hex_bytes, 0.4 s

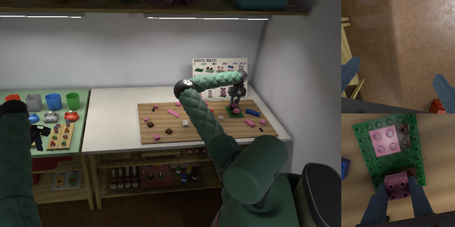R 498 1010 1567, 0 100 0, -99 0 -10, 30. L -474 745 713, 0 100 0, -18 0 -98, 110. Base. Camera 1071, 3 58 81, 100 -6 0

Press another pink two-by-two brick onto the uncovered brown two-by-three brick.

7F77F2839800800800FFB800800800800800800000800800800
